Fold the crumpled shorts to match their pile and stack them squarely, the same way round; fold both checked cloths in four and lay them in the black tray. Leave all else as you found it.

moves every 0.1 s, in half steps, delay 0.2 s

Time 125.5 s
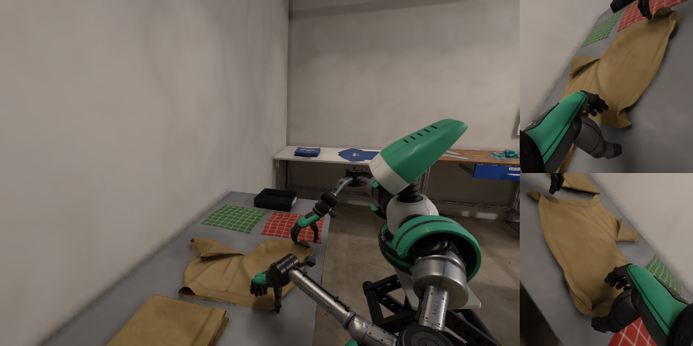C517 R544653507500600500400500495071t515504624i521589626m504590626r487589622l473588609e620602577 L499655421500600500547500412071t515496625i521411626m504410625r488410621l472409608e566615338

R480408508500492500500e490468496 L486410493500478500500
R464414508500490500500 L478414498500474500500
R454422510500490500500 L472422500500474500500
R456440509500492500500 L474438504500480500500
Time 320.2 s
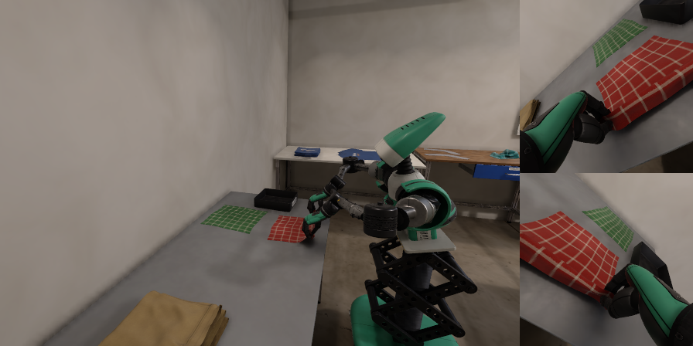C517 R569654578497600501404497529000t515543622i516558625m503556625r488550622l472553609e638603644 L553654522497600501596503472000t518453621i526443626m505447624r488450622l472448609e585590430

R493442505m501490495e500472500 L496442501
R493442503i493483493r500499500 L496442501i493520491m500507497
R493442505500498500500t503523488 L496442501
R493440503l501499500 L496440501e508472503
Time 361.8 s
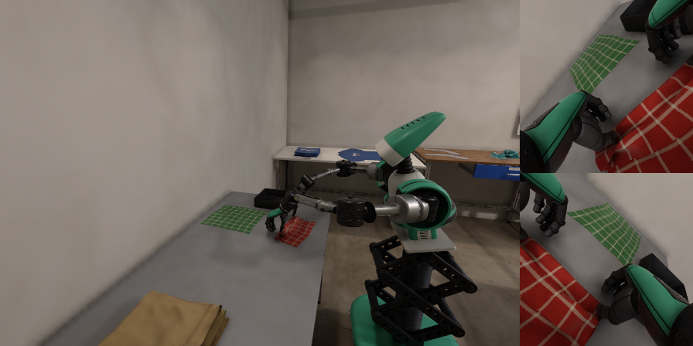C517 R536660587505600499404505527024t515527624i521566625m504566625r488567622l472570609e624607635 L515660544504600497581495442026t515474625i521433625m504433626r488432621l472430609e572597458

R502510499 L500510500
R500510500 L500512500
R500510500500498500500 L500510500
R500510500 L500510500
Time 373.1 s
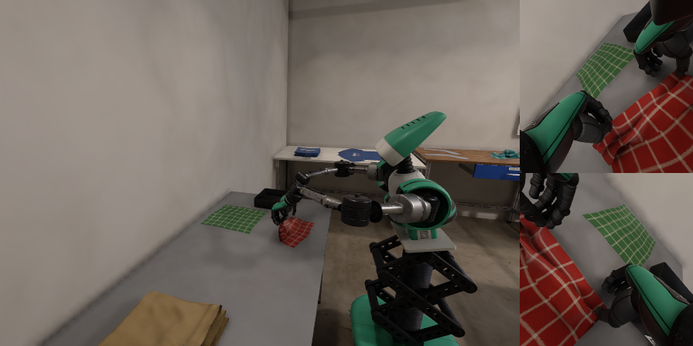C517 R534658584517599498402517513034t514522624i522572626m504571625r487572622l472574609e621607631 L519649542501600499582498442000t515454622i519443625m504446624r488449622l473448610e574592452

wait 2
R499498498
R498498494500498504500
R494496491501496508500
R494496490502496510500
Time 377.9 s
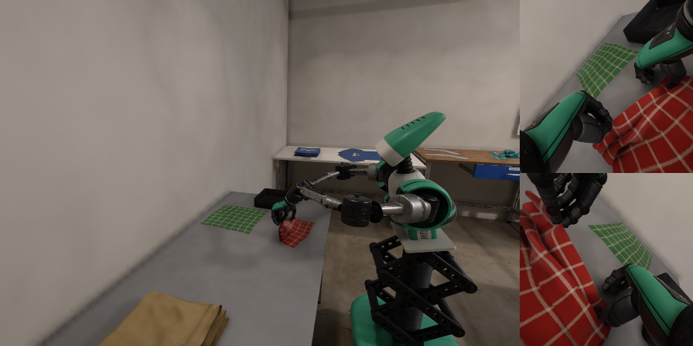C517 R531664580496600500400496506034t515522624i521571625m504571625r487572622l472574609e623611633 L519649542502600499582498442000t515454622i519443625m504446624r488449622l473448610e574593452

R504502500500500504500t500501500i500499500m501500500r500497500l500497500
R506502500t501508499i500496500m500497500r500497500l500497500
Rt500502500i500498500m500497500r500498500l500497500
R504502500501500502500t500503500i500496500m500495500r500497500l500497500
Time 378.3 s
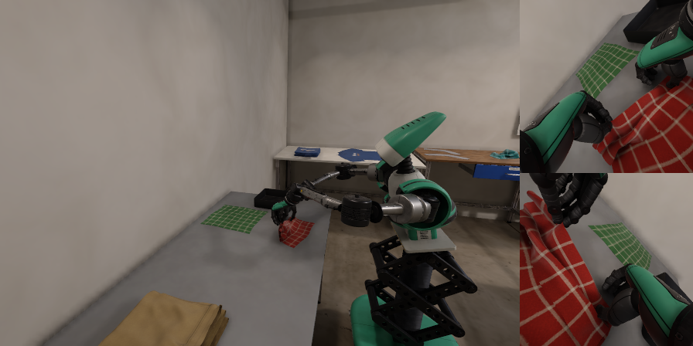C517 R531664580495600500400495506030t515525624i521570625m504570625r487568622l472570609e624611634 L519649542502600499582498442000t515454622i519443625m504446624r488449622l473448610e574592452

R504502500501500504500t500502501i500496500m500496500
R506502500m500495500r500496500l500497500
R506502500499500503500t500503500i500496500
R504502500499500503500t500505499r500495500l500495500
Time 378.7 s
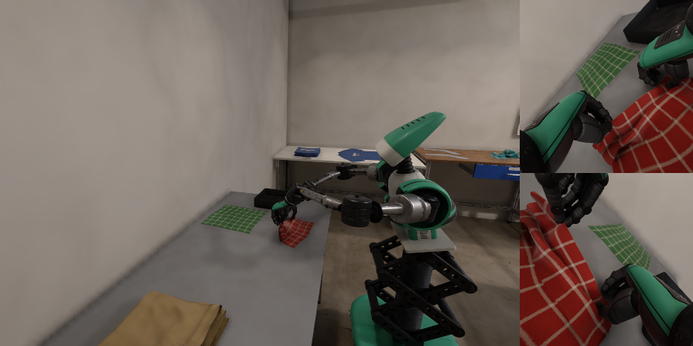C517 R532664580494600500400494506020t515530624i521566625m504565625r487564622l472566609e625612634 L519649542502600499582498442000t515454622i519443625m504446624r488449622l473448610e574593452

R504502500t501515495i500491498m500496498r500495500l500495500
R504502500501500502500t503525490i500487495m500493497
Rt502521491l501497500
R502498499501500502500t501512495i499493497r500498500
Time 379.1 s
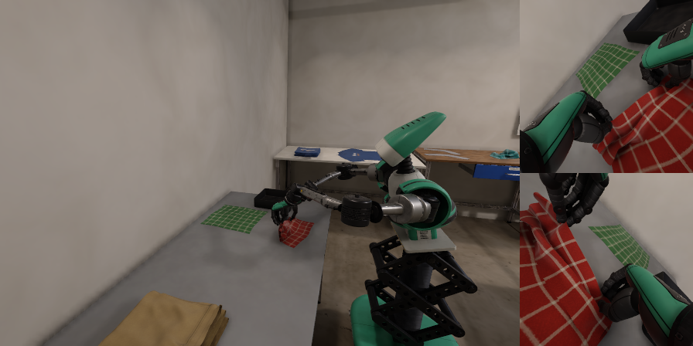C517 R533664580492600500400492506009t515536623i521561625m504561625r487559622l472561609e626612635 L519649542502600499582498442000t515454622i519443625m504446624r488449622l473448610e574593452

Rt501508497i499493498m500498500l500498500
Rt501506498
Rt501504499i500494499r500498500l500498500
Rt501502500m500500501
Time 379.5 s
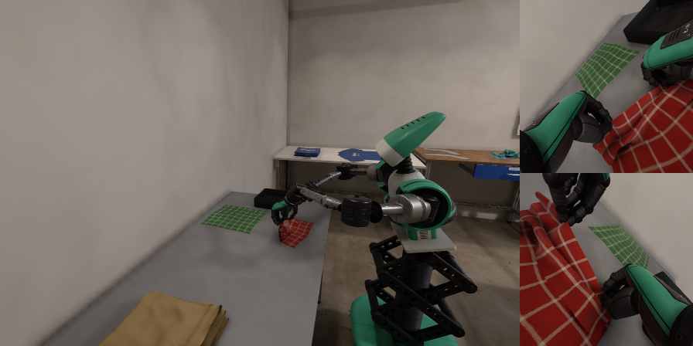C517 R534664580491600501401491506000t516545620i521559624m504555623r487556622l473558609e626612635 L519649542502600499582498442000t515454622i519443625m504446624r488449622l473448610e574592452

hold
R500502500t500504499i500494498m500499500r500498500l500498500
Rt501508497i500492497m501497499
Rt502518491i499486495m501495498
Rt503522489i499484494m501494498
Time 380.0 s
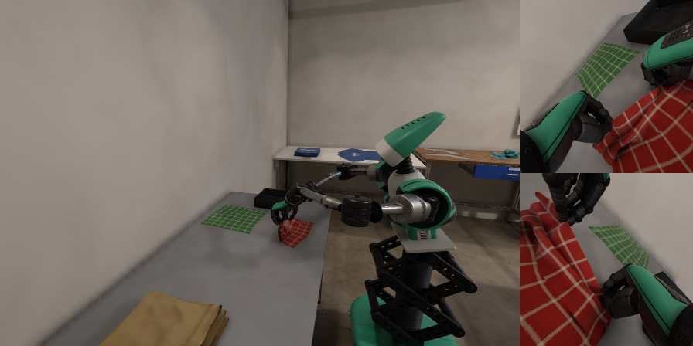C517 R534664580491600501401491506000t516544621i521558625m504555624r487554622l472556609e626612635 L519649542502600499582498442000t515454622i519443625m504446624r488449622l473448610e574592452

Rm500495498
Rt503522488i499483493r500499500l500499500
Rt503522488i498481493m500495498r500498500l500498500
hold
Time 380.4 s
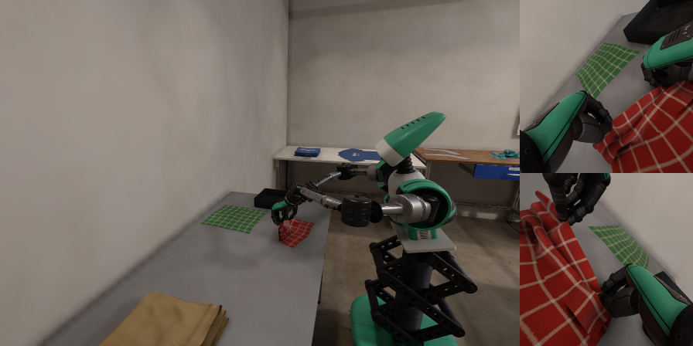C517 R534664580491600501401491506000t516546621i522558625m504552623r487553622l472555609e626612635 L519649542502600499582498442000t515454622i519443625m504446624r488449622l473448610e574592452

Rt503522488m500495498
Rt503523488i499480492m500494498r500499500l500499500
hold
Rt504524488r500499500l500499500
Rm501494497r500499500
Rt503525487i498479491r500499500l500499500
Rr500499500
R501496502
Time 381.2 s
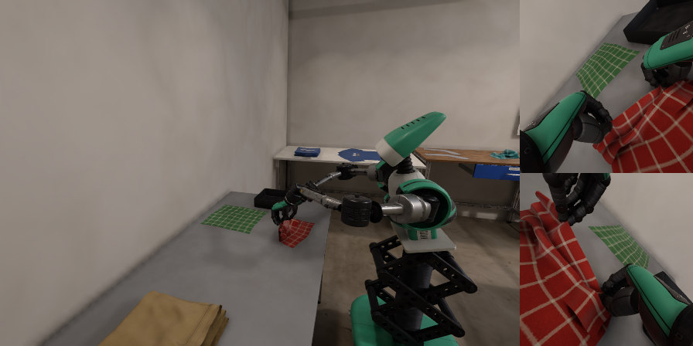C517 R534664580491600501401491506000t516546622i522559626m504551624r487550622l472552609e626612635 L519649542502600499582498442000t515454622i519443625m504446624r488449622l473448610e574593452

R503492501
R503486503
R503484503
R503482501
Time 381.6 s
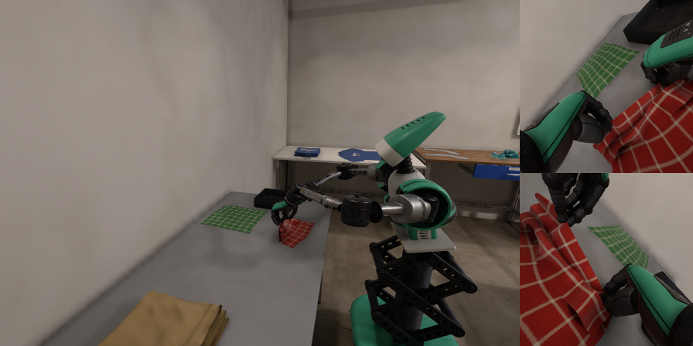C517 R534663580491600501401491506000t514546622i517559626m504551624r487549622l472551609e626612635 L519649542502600499582498442000t515454622i519443625m504446624r488449622l473448610e574593452

R503484501
R503482501
R503484503
R503486501
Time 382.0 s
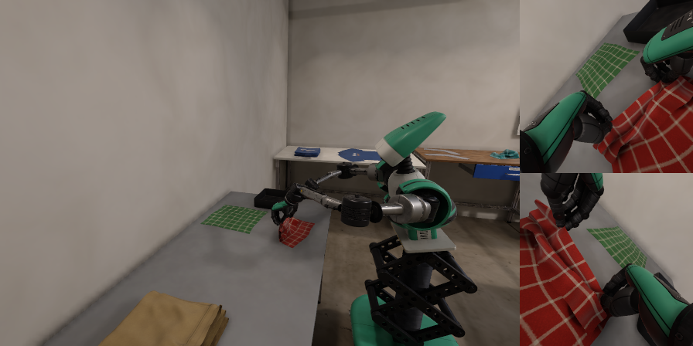C517 R534660580491600501401491506000t514546622i517559626m504551624r487549622l472551609e627611636 L519649542502600499582498442000t515454622i519443625m504446624r488449622l473448610e574592452

hold
hold
hold
hold
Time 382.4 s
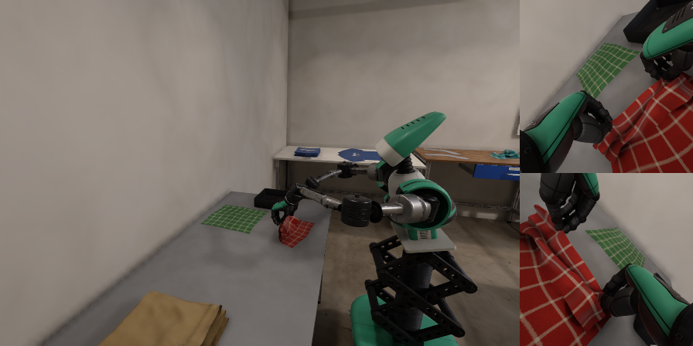C517 R535658581491600501401491506000t514546622i517559626m504551624r487549622l472551609e627610637 L519649542502600499582498442000t515454622i519443625m504446624r488449622l473448610e574592452

R502490499 L502498499
R502478499 L506494498
R504464499 L507490495501500502500
R506456498499498498500 L509484494
R508450499 L510480494
R506450500499498498500e499474503 L512478493501500502500
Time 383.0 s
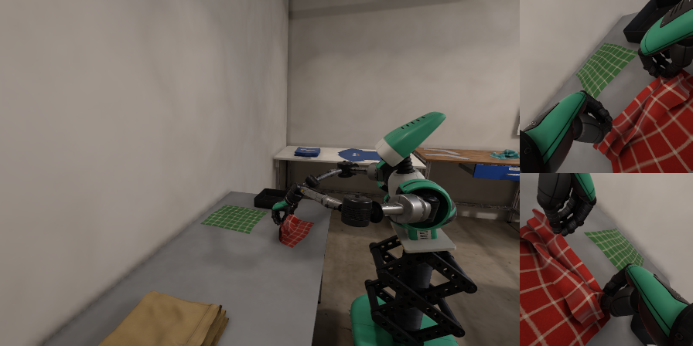C517 R535655580491600500401491506000t514546622i517559626m504551624r487549622l472551609e627609637 L520648542501600499582499442000t515454622i519443625m504446624r488449622l473448610e575592451

R508450499501498497500 L513476495
R508450499 L511474496
R508450499 L511470496500498500500
R507450497499498498500 L512466493
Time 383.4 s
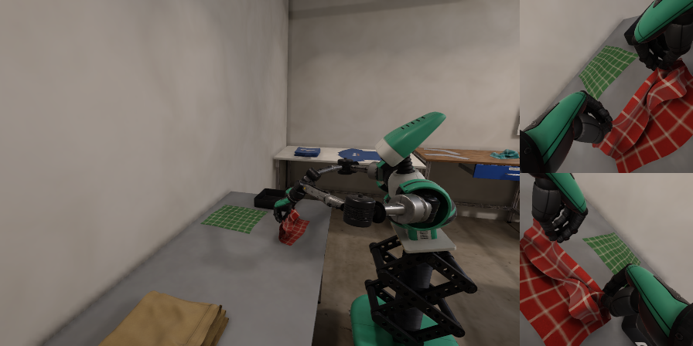C517 R537645580492600500400492504000t514546622i517559626m504551624r487549622l472551609e627604637 L522644541500600500582500442000t515454622i519443625m504447624r488449622l473448610e575591448

R509450496 L512460493500498500500
R511452496499498498500 L512456493500498500500
R511454496 L513452495e507476495
R509456496500498500500 L513452495500498500500e507476495
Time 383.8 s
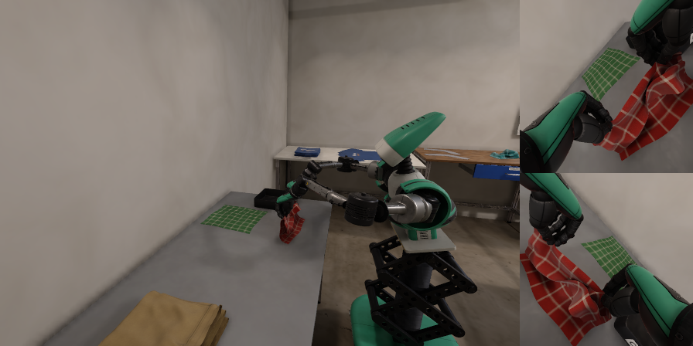C517 R538635580494600500400494503000t514546622i517559626m504551624r487549622l472551609e627601638 L524638540500600500582500443000t515454622i519443625m504447624r488449622l473448610e576589446

R509458496500496500500 L513450495500498500500e507478495
R509464496 L511456496e506480498
R506468498 L507458497500498500500e506482498
R506476498 L507472497
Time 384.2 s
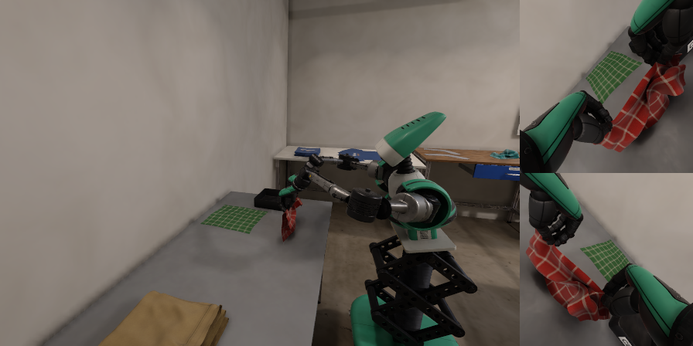C517 R540626579494600500400494502000t514546622i517559626m504551624r487549622l472551609e627598638 L527628539500600500583500444000t515454622i519443625m504447624r488449622l473448610e578584445

L506484498
R502496499
hold
hold
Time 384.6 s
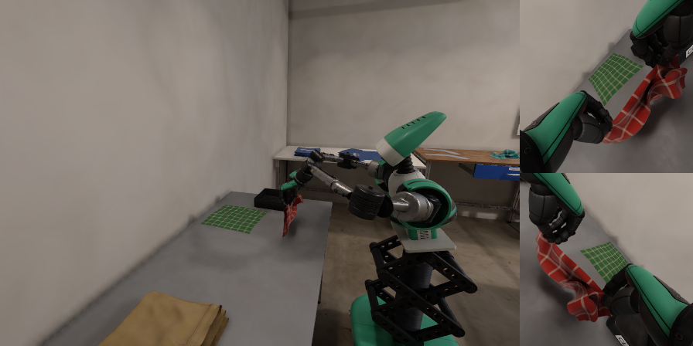C517 R541622578494600500400494501000t514546622i517559626m504551624r487549622l472551609e627595637 L528622538500600500584500445000t515454622i519443625m504447624r488449622l473448610e579582445

hold
hold
L500500500
hold
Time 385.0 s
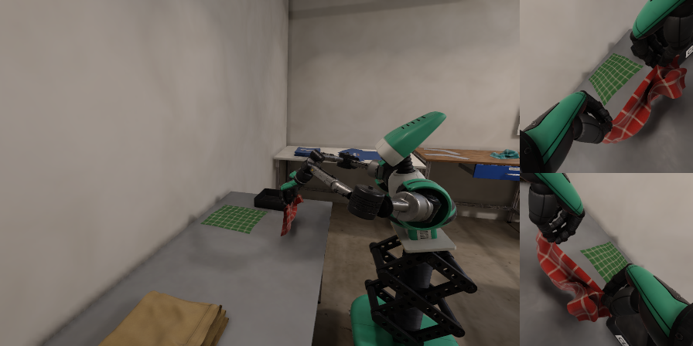C517 R541622578494600500400494501000t514546622i517559626m504551624r487549622l472551609e627595637 L528622538500600500583500445000t515454622i519443625m504447624r488449622l473448610e579582445

hold
hold
hold
hold
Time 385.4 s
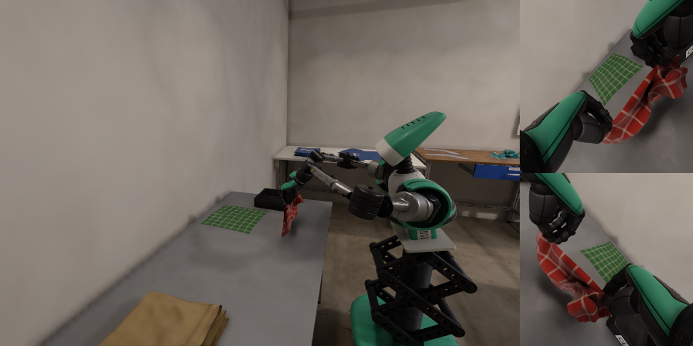C517 R541622578494600500400494501000t514546622i517559626m504551624r487549622l472551609e627595637 L528622538500600500583500445000t515454622i519443625m504447624r488449622l473448610e579582445

hold
hold
hold
hold
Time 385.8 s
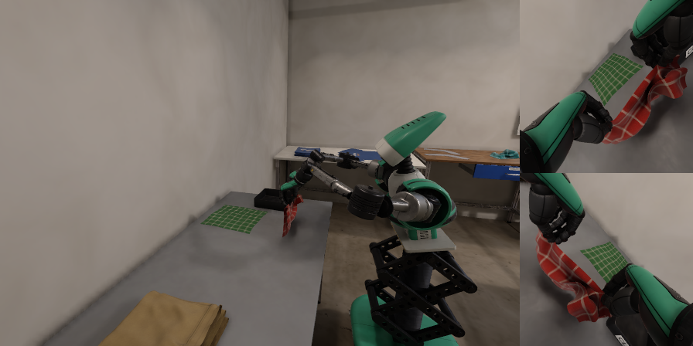C517 R541622578494600500400494501000t514546622i517559626m504551624r487549622l472551609e627595637 L528622538500600500583500445000t515454622i519443625m504447624r488449622l473448610e579582445

hold
hold
hold
hold
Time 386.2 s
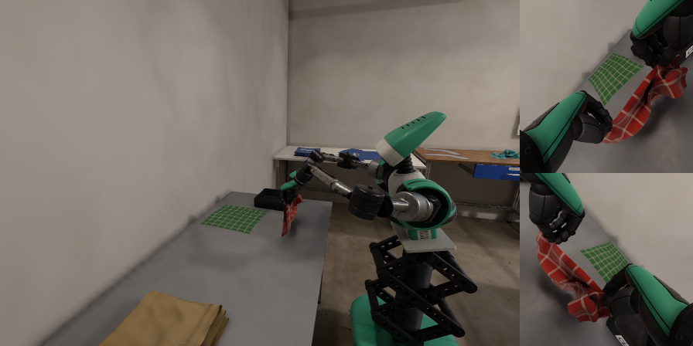C517 R541622578494600500400494501000t514546622i517559626m504551624r487549622l472551609e627595637 L528622538500600500583500445000t515454622i519443625m504447624r488449622l473448610e579582445

R500460500 L500460500
R500420500 L500420500
R500386500e486448482 L500386500
R502388499e485446478 L502388499
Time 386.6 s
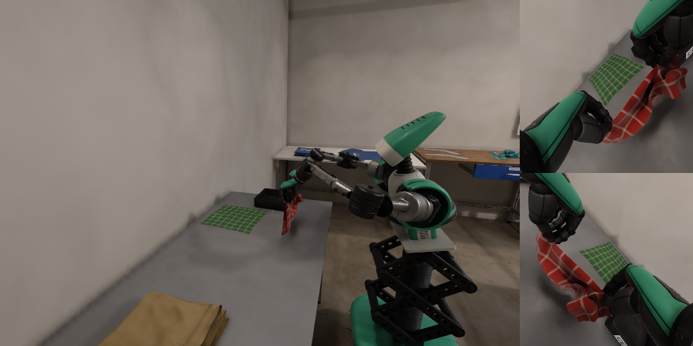C517 R541620578494600500400494501000t514546622i517559626m504551624r487549622l472551609e627595637 L528620538500600500583500445000t515454622i519443625m504447624r488449622l473448610e579581445

R502422499 L502422499
R500484500 L500484500
R498586501 L498586501e495526487
R498642501 L498642501e492544475
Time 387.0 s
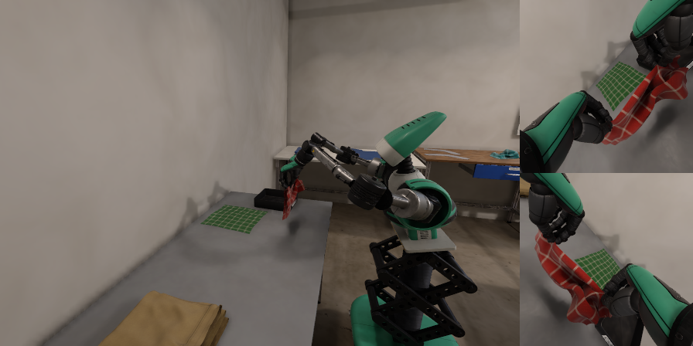C517 R542599578494600500400494501000t514546622i517559626m504551624r487549622l472551609e625586634 L528599538500600500583500445000t515454622i519443625m504447624r488449622l473448610e580574448

R500546500 L499546498e499514492
R500402500500500500500 L500402500e506468515
R504364499 L504364499e510450520
R514458497 L516458496
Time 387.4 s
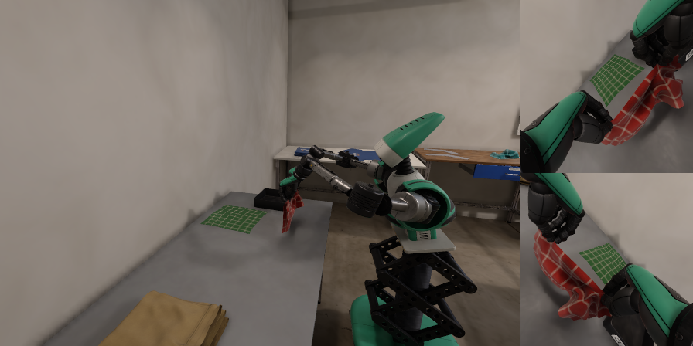C517 R540612579495600500400495501000t514546622i517559626m504551624r487549622l472551609e626593637 L527612538500600500583500445000t515454622i519443625m504447624r488449622l473448610e579580446

R528582495 L527582493
R537648491e535560538 L536650492e501550454
R493568503e506524509 L492568501
R441440513e468470470 L441440513
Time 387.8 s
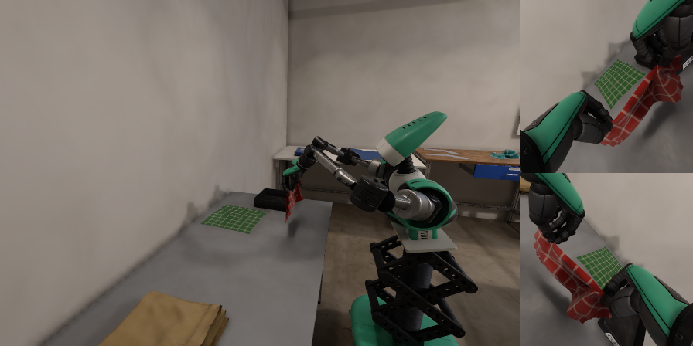C517 R545610578494600500400494501000t514546622i517559626m504551624r487549622l472551609e626588635 L532610537500600500583500445000t515454622i519443625m504447624r488449622l473448610e580576446

R454432510e472472473 L455430512
R506520498e501510502 L506522500
R524568495e516532519 L526568494
R514556497e512522513 L514556497
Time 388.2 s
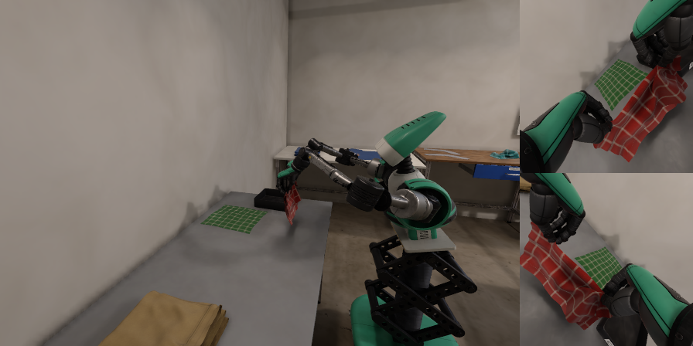C517 R539608579495600500400495501000t514546622i517559626m504551624r487549622l472551609e624589634 L526609539500600500583500445000t515454622i519443625m504447624r488449622l473448610e579576449

R502530499 L504530499
L500510500
L502502499
hold
